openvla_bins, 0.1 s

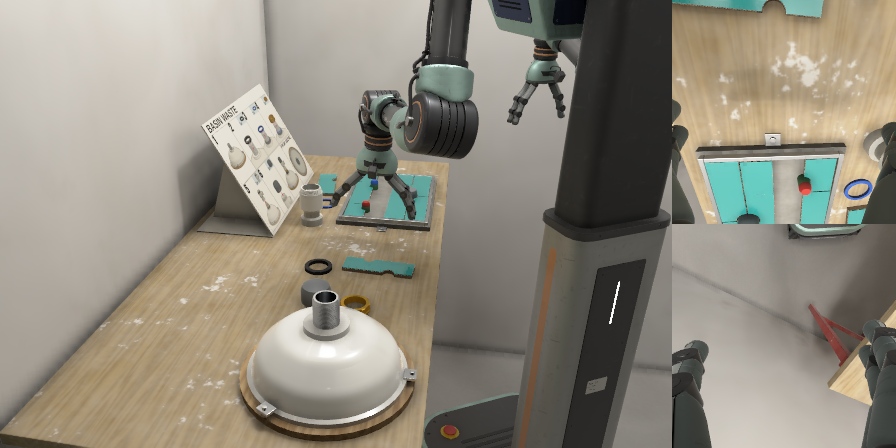R 534 -288 1604, 1 90 43, -95 15 -28, 126, tips 0 -75 146, 12 74 147, -12 74 147. L 83 -33 1354, -5 89 45, -97 -15 19, 126, tips 0 90 137, 12 -88 138, -12 -87 138. Base. Camera 643, -1 -90 -43

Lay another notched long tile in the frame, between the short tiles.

128 128 128 128 128 128 255 128 128 128 128 128 128 128 128 128 129 138 109 127 129 128 255 128 128 128 128 128 128 128 128 128 128 128 128
